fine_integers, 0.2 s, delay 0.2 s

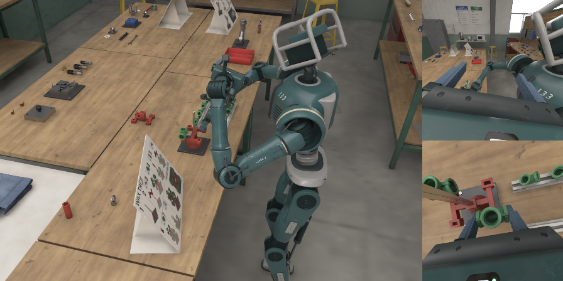R 479 -222 105, 49 -5 -87, -10 -100 0, 58. L 310 74 588, -20 -98 -7, -95 21 -22, 110. Base. Camera 206 1471 1283, 11 -79 -60, -99 -15 1
47947,-22151,10483,30129,-1488,7887,5800,31014,7353,58770,9717,-14975,11894,11000,0,0,0

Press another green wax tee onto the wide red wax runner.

47966,-22114,9811,30168,-1518,7985,7000,30992,7368,58719,9717,-14975,11896,11000,-11,-5,-3
